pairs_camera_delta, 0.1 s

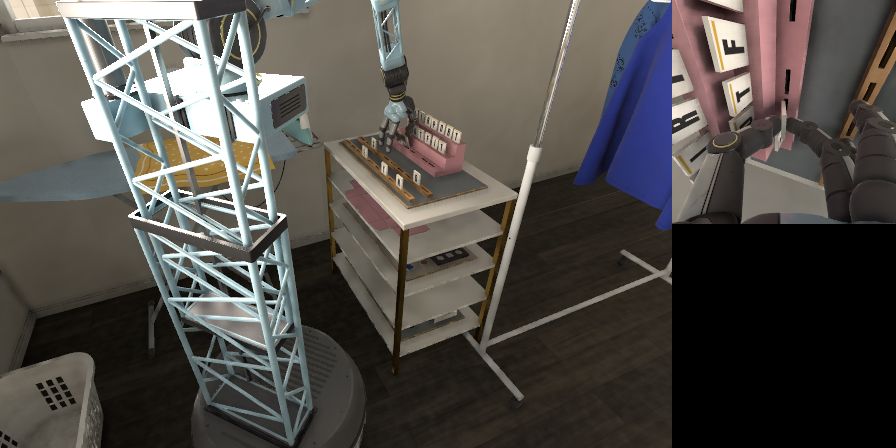R 281 -365 1592, 27 63 73, -87 48 -10, 1, tips 0 -14 175, 30 95 177, 0 10 178, -30 94 176. Base. Camera 709, -4 -82 -57

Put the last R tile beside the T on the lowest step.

position x=-4 y=+4 z=+0 rotation rx=+0.3 ry=+0.3 rz=-0.4 grip=-1 thumb thumb_x=+0 thumb_y=+6 thumb_z=-2 index index_x=+0 index_y=+0 index_z=+0 middle middle_x=+0 middle_y=-10 middle_z=-4 ring ring_x=+0 ring_y=+0 ring_z=+0 | base forward=+0 left=+0 turn_left=+0.0
